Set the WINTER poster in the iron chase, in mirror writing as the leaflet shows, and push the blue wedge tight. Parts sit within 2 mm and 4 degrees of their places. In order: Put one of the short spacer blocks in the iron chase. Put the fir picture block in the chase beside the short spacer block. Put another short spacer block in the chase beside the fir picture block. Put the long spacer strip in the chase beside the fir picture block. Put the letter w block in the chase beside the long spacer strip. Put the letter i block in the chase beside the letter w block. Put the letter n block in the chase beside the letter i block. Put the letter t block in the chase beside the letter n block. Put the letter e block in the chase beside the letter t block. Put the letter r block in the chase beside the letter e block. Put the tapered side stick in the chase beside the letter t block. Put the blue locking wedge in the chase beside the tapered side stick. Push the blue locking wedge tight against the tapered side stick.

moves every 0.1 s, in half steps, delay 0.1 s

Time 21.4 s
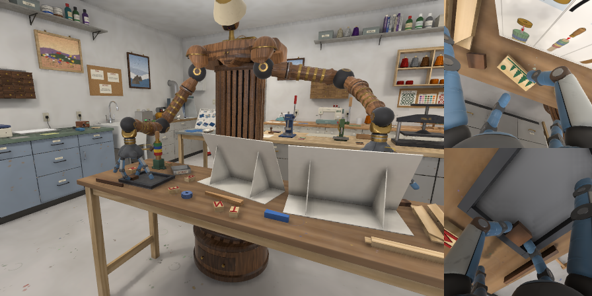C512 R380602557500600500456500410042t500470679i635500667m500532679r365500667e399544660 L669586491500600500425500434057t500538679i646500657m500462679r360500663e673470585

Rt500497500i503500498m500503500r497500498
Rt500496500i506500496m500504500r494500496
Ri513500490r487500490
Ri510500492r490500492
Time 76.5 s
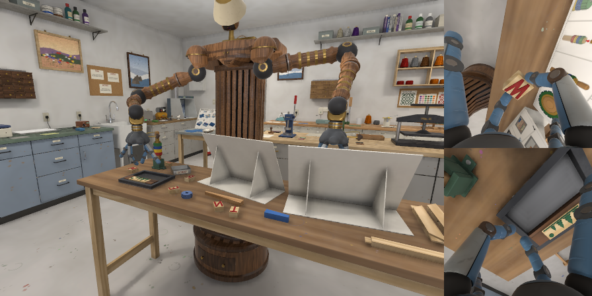C512 R383586574500600499454499411019t500480679i645500659m500519679r354500657e357494673 L632572514497600496556499417046t500533679i633500668m500467679r364500666e673433585

R410492593 L463380499501482502500e474404506
R419492601 L445386498500480502500i501500499e468410498
R429494608 L422402497500476500500e465424485
R438492612 L404418496501474502500
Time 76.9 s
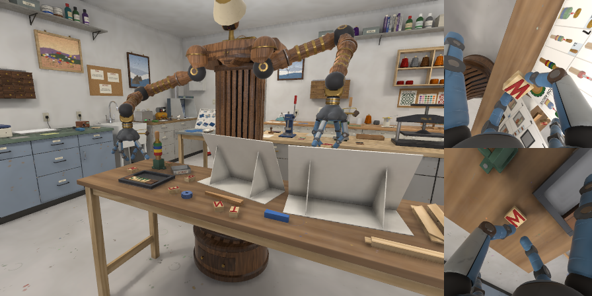C512 R363585594500600499454499411019t500480679i645500659m500519679r354500657e356487695 L625546513497600496568499427046t500533679i632500669m500467679r364500666e667411588

R450492615 L390438493501474502500i499500500e481488462
R459492620 L382458493501476502500e498532452
R468492624 L376476491501478502500e495550431
R473490623 L374486491501480502500e484554416
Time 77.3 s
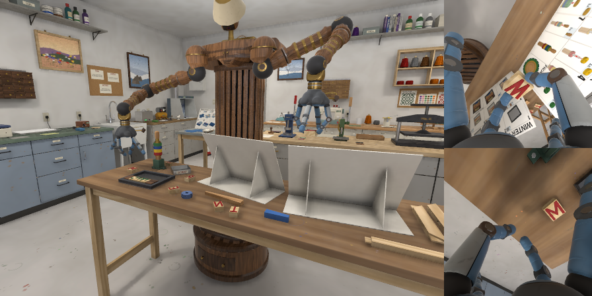C512 R350583620500600499454499411019t500480679i645500659m500519679r354500657e362481719 L602531512498600495581499441046t500533679i632500668m500467679r364500666e663407581

R477494614 L374492491500480500500e465536402
R479494598e537468567 L372494492500480500500e456540398
R483496574e519456540 L370492492500480502500e449548398
R490498549e502450517 L374492493500480502500
